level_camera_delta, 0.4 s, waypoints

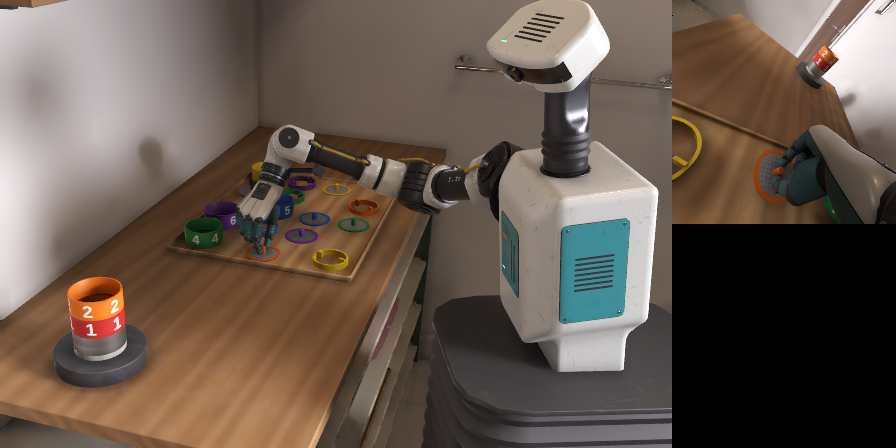R -131 718 1430, 0 100 0, -51 0 -86, 5, tips 15 32 124, 16 60 126, 7 44 74, -10 40 66, -21 39 60. Base. Camera 1543, 2 42 91, 100 -4 0

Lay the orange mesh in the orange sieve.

R500501500500500500495t501510498i502487497m500500498r500500498l500501498 B500500500
